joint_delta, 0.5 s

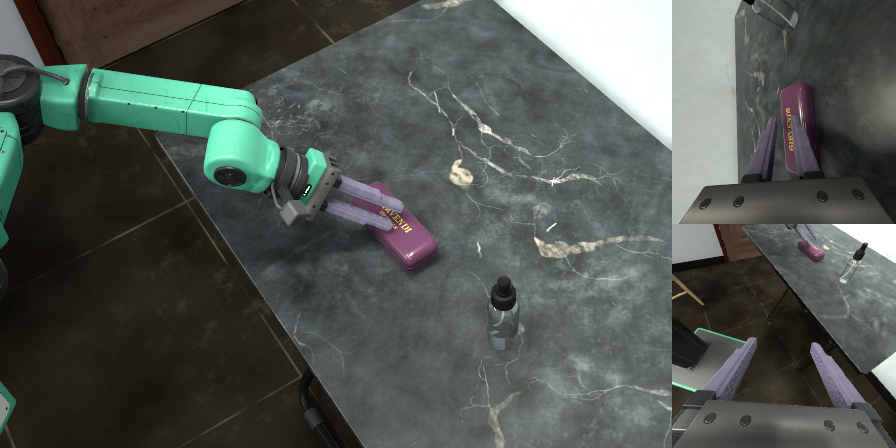R joints 58 35 -39 93 105 -91 127, 485 -38 129, -15 75 -64, 98 22 2, 80. L joints 84 110 -100 99 -96 22 -61, 463 510 63, 78 19 -60, -45 -50 -74, 19. Torso joints 608. Camera 705 -246 1064, -24 57 -78, 96 25 -12

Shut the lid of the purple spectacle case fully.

R500501500501500500501500 L542594582584535623462501
